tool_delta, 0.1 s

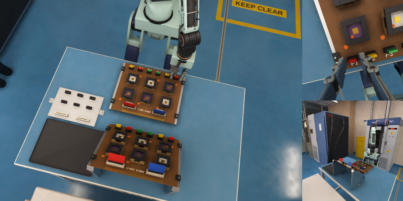R 197 1009 575, 0 100 -1, -98 0 22, 33. Base. Camera 1918, 7 91 40, 100 -7 0

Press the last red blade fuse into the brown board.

R500500492 B500500500
